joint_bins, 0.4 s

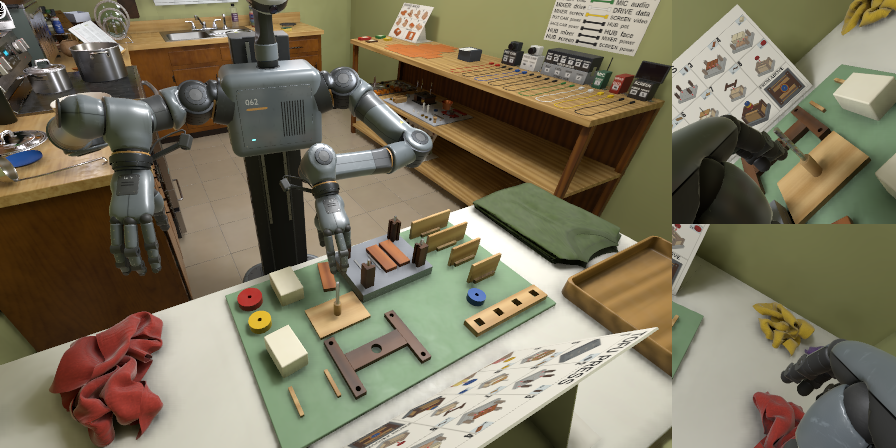R joints 42 79 -18 100 -112 82 -146, 583 -312 254, 1 0 -100, 99 -17 1, 96, tips 17 -13 122, 29 106 123, 6 107 125, -18 107 121. L joints 51 43 -63 120 19 -89 81, 559 28 113, 15 0 -99, -99 -2 -15, 96, tips 17 12 122, 29 -105 124, 6 -107 124, -13 -40 66. Torso joints 619. Camera 1155 -154 672, -76 25 -60, 31 95 0

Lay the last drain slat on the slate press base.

128 128 128 128 128 128 128 255 128 128 128 128 128 128 128 128 128 128 128 128 118 132 122 127 144 147 110 255 128 128 128 128 128 128 128 128 128 128 128 128 129
